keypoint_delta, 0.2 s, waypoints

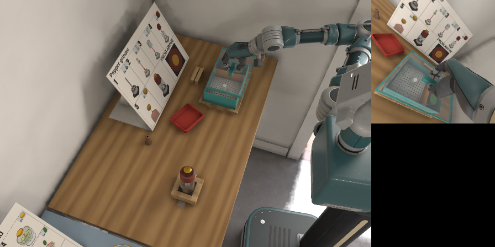R 185 1067 995, -6 100 7, -94 -8 34, 11, tips 16 36 123, 23 61 125, 6 61 125, -10 43 56, -22 42 51. Base. Camera 1205, 0 82 57, 100 0 0

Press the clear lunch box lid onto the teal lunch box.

R500499499489500504509502496t502520492i499490496m499490495r500500500l500500500 B500500500
